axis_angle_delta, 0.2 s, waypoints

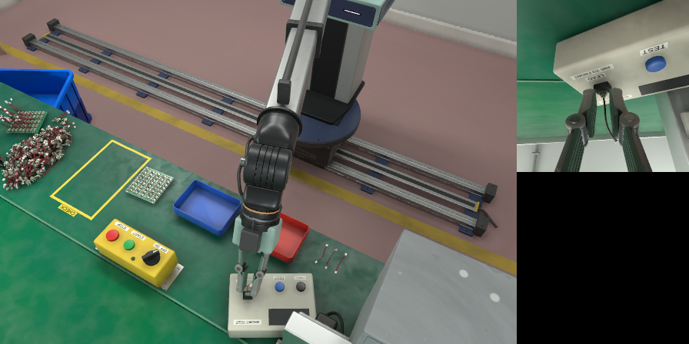R 1111 306 75, 53 13 -84, -17 98 5, 14. Camera 1376 473 786, -55 -31 -78, -49 87 0

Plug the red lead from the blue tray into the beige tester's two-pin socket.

position: 0.4 0.1 0.1; rotation: 0.83 0.16 0.54 1.9
